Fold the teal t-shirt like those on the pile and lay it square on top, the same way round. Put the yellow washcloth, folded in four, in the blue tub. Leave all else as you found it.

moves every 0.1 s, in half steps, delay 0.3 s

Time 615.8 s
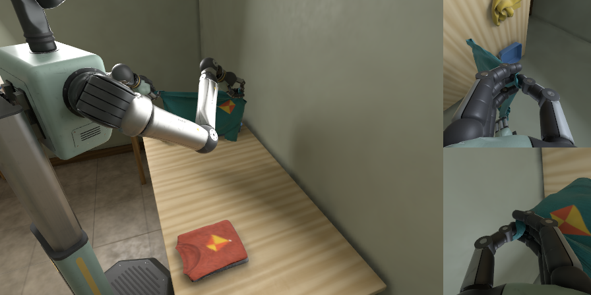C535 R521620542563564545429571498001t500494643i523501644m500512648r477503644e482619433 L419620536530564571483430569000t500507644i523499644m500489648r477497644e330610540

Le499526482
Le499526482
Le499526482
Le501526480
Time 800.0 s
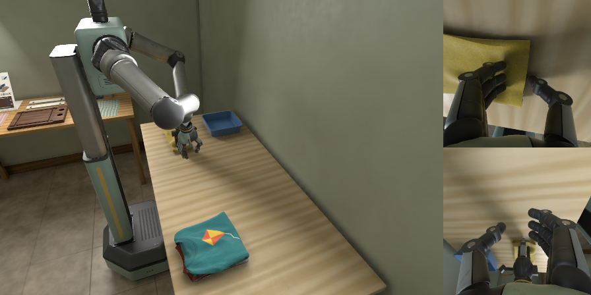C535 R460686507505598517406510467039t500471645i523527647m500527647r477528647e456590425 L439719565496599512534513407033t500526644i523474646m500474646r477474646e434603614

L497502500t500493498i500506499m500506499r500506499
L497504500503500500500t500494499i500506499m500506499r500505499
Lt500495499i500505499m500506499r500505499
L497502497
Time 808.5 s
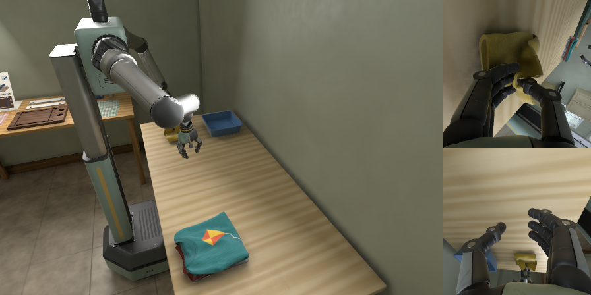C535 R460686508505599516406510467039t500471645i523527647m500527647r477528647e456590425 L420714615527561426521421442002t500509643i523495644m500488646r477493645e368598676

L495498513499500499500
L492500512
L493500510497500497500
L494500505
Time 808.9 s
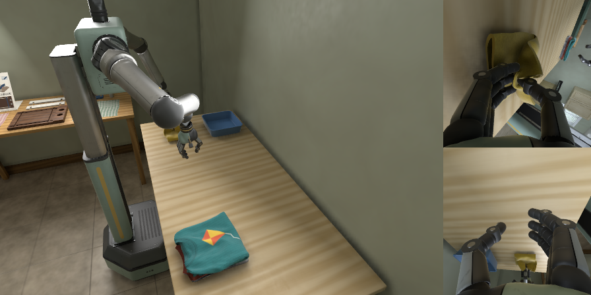C535 R460686508505599516406510467039t500471645i523527647m500527647r477528647e456590425 L419714617527560425521420444002t500509643i523495644m500489646r477493645e367598676

hold
L500498500
hold
Lt500492496m500507498
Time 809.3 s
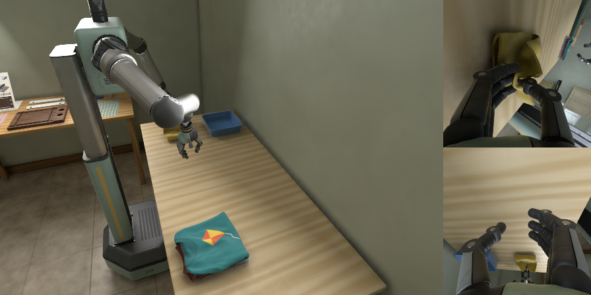C535 R460686508505599516406510467039t500471645i523527647m500527647r477528647e456590425 L418714619528558424520419445002t500509643i523495644m500488646r477493645e366598676

L499498499501500501500t500494498i500499501m500506499r500501500
L497496500503500503500r500500501
L499496501504500502500t500497499i500498501m500504499r500499501
L497496503504500502500t500501500i500496501m500502499r500497501
L497496503506500503500t500507501i500492502m500497500r500493501
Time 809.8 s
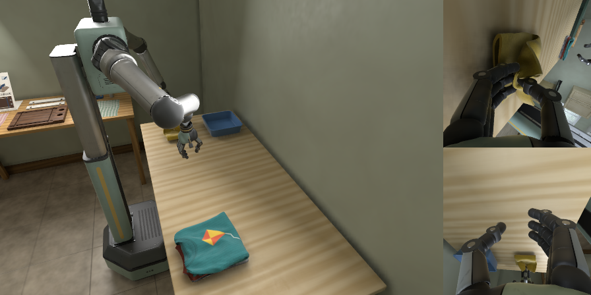C535 R460686508505599516406510467039t500471645i523527647m500527647r477528647e456590425 L418714620527559424520420444003t500509644i523494645m500488647r477493645e366597676

L496496504506498503500t500504501i500495502m500500499r500496501
L497496506504498502500t500507501i500494501m500497500r500494501
L495496507504500502500t500503500i500498500m500499500r500498500
L495498507504502502500t500505500i500495500m500496500r500495500
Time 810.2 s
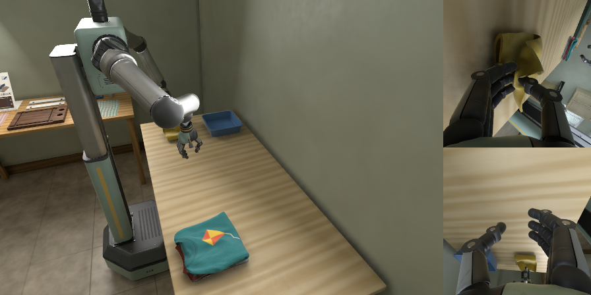C535 R460686508505599516406510467039t500471645i523527647m500527647r477528647e456590425 L418713620527563427522422441008t500513645i523489646m500487647r477488646e366596677

L495498507506500503500t500501500i500498500m500499500r500499500
L497498508508500503500t500504500i500496500m500496500r500496500
L497498508511500503500t500502500i500498500m500498500r500498500
L494498511515500505500t500505500i500495500m500495500r500495500
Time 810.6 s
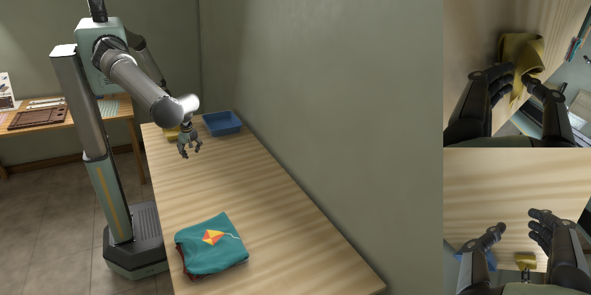C535 R460686508505599516406510467039t500471645i523527647m500527647r477528647e456590425 L417713622526565429523424439015t500517645i523484647m500485647r477484647e365594678

L494496514515500505500t500501500i500499500m500499500r500499500
L492496515514500506500t500504500i500496500m500496500r500496500
L491498517513500505500t500502500i500499500m500499500r500499500
L491498517513500505500t500504500i500497500m500497500r500497500
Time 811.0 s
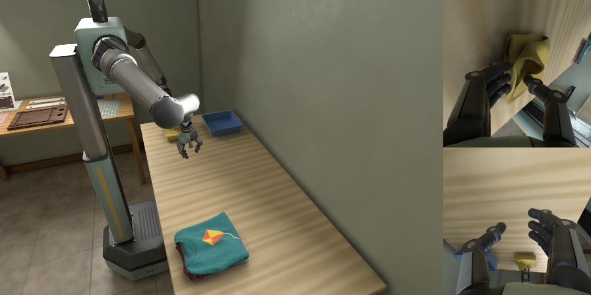C535 R460686508505599516406510467039t500471645i523527647m500527647r477528647e456590425 L416713625524573436526432432022t500520645i523481647m500481647r477481647e364591679

L491498517513500505500
L495498510508500503500t500502500i500498500m500498500r500498500
L497498503
hold
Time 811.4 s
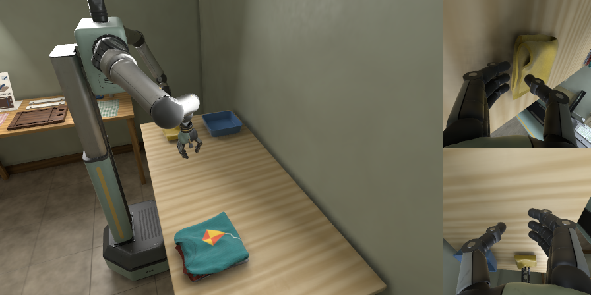C535 R460686508505599516406510467039t500471645i523527647m500527647r477528647e456590425 L415713629521579443528439426027t500524645i523479647m500479647r477479647e363588680

hold
L510496488510500505500t500501500i500498500m500498500r500499500
L521494478520500506500
L524492475522502507500t500505500i500495500m500495500r500495500
L516494477521502508500t500501500i500499500m500499500r500499500
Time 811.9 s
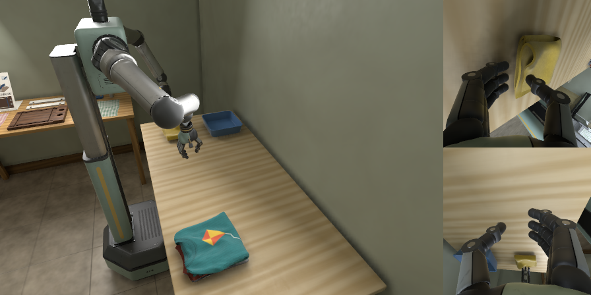C535 R460686508505599516406510467039t500471645i523527647m500527647r477528647e456590425 L414713630520581445529441424029t500524645i523478647m500478647r477478647e364587680

L512494481522500507500t500504500i500497500m500497500r500496500e540496496
L509496483522500507500t500501500i500499500m500499500r500499500e538500494
L503502486518500508500t500505500i500496500m500496500r500495500e534506493
L496508484514500506500t500501500i500499500m500499500r500499500e533508491
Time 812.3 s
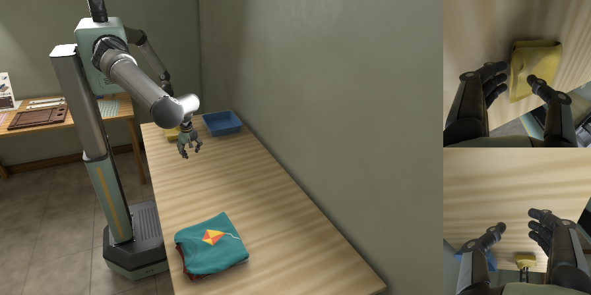C535 R460686508505599516406510467039t500471645i523527647m500527647r477528647e456590425 L419712625515590458531456416035t500527645i523474647m500474647r477475647e370587679

L494512484513500505500t500504500i500496500m500496500r500496500e530510491
L492514488513500505500t500504500i500496500m500496500r500496500
L492512491510500502500
L493508493507500502500t500501500i500500499m500499500r500500499
